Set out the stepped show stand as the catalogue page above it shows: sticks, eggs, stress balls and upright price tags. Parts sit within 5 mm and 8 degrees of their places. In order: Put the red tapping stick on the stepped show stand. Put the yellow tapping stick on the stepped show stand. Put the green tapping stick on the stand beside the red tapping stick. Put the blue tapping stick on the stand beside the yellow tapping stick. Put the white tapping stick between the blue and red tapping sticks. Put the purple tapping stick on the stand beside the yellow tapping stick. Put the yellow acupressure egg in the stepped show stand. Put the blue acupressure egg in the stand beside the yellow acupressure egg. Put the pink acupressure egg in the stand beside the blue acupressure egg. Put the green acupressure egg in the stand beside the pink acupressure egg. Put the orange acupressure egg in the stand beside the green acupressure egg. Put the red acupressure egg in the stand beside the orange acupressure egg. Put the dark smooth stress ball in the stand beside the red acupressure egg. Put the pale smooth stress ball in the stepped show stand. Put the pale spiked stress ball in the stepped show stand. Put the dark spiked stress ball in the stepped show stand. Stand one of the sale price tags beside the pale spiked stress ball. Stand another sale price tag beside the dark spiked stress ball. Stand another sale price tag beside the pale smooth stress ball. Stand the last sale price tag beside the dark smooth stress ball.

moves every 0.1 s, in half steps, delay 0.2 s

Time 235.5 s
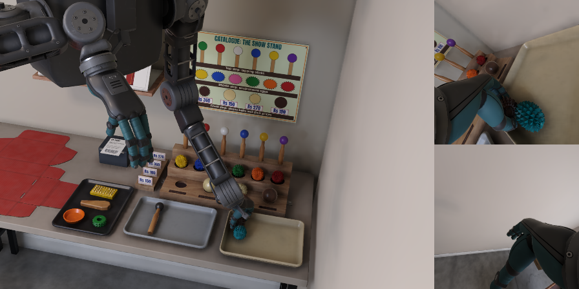C532 R467628446499600501568501427096t515488623i521606624m504606625r487607622e366596431 L538786581484598515432500426048t516483625i521420626m504420626r490460566e483680608

L496450505e485490535
L489430511500502500500
L470428529502508501500
L447440547502516501500
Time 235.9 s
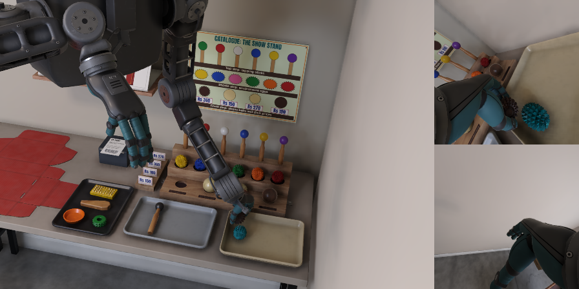C532 R467628446499600501568501427096t515488623i521606624m504606625r487607622e366596431 L537779581484598515432500426048t516483625i522420626m504420626r490460566e481680612

L427466565502520501500
L420484570500522500500
L419494572500524500500e463444582
L419496572500524500500e469440578
